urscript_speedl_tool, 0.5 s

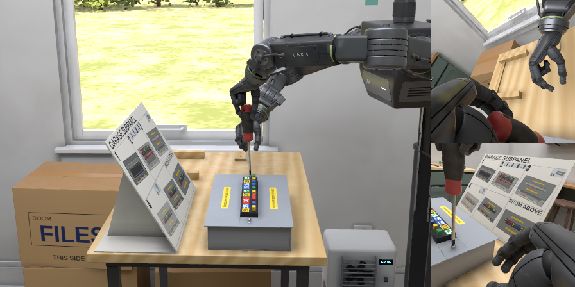R 99 504 1721, 11 81 -58, -89 -17 -41, 18, tips 13 24 104, 20 54 105, 5 55 105, -8 34 56, -18 33 50. L 81 372 1585, 1 100 -1, 60 -1 -80, 26, tips 13 -20 104, 21 -58 106, 5 -58 105, -8 -36 47, -18 -35 43. Base. Camera 619, 0 27 96, 100 1 0

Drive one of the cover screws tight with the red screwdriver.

speedl(in_tool([0.000, 0.000, 0.000, 0.00, 0.00, 0.00]), a=5) # right
rq_move(198) # right
set_thumb([0.000, 0.000, 0.000]) # right
set_index([0.000, 0.000, 0.000]) # right
set_middle([0.000, 0.000, 0.000]) # right
set_ring([0.000, 0.000, 0.000]) # right
set_little([0.000, 0.000, 0.000]) # right
speedl(in_tool([0.005, 0.015, 0.001, -0.01, -0.02, -1.92]), a=5) # left
rq_move(220) # left
set_thumb([0.000, 0.000, 0.000]) # left
set_index([0.000, 0.000, 0.000]) # left
set_middle([0.000, 0.000, 0.000]) # left
set_ring([0.000, 0.000, 0.000]) # left
set_little([0.000, 0.000, 0.000]) # left
set_base([0.000, 0.000, 0.000])
